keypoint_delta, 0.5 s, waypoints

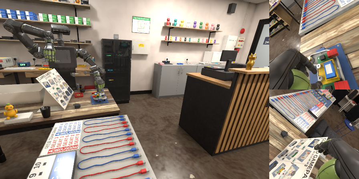R -710 137 1131, 0 100 0, 41 0 -91, 96, tips 15 -12 123, 21 106 124, 4 106 125, -13 107 122, -28 104 102. L -331 420 1150, 0 100 1, -60 -1 80, 10, tips 15 -29 124, 15 -64 125, 6 -44 74, -10 -40 66, -22 -40 59. Base. Camera 1244, 1 32 95, 100 -4 0

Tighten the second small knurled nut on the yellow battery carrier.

R500500500 L500513500503500495496499504t500497500i500501500m500500500r499500500l500500500 B500500500
